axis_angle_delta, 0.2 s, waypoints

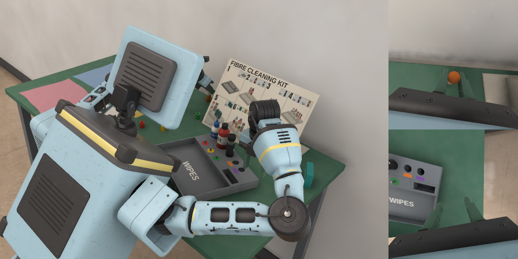R 413 -315 151, 1 0 -100, 8 -100 0, 52. L 816 233 63, 64 -9 -76, -14 -99 0, 23. Base. Camera -420 -804 920, 61 56 -56, 70 -71 6

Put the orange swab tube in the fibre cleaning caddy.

right position: 0.2 -0.3 0.0; gripper: 5.5
left position: -1.0 0.1 2.5; rotation: -0.17 -0.96 0.21 0.2; gripper: 0.0
